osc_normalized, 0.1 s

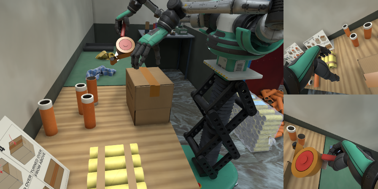R 552 -265 387, -2 10 -100, 94 -34 -5, 16, tips 7 30 124, 22 59 124, 4 63 125, -12 61 121, -28 59 109. L 497 218 364, 0 0 -100, -96 -29 0, 88, tips 14 5 124, 21 -98 125, 4 -98 125, -12 -99 122, -27 -95 107. Base. Camera 641 912 599, -16 -87 -47, -99 17 4

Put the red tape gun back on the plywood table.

[0.043, -0.015, -0.139, 0.023, -0.042, -0.146, 1.00, 0.009, 0.000, 0.000, 0.000, 0.000, 0.000, 0.000, 0.000, 0.000, 0.000, 0.000, 0.000, -0.035, 0.005, 0.000, 0.000, 0.000, 0.000, 0.000, 0.000, 0.000, -0.84, 0.000, 0.000, 0.000, 0.000, 0.000, 0.000, 0.000, 0.000, 0.000, 0.000, 0.000, 0.000, 0.000, 0.000, 0.000, 0.000, 0.000, 0.000]
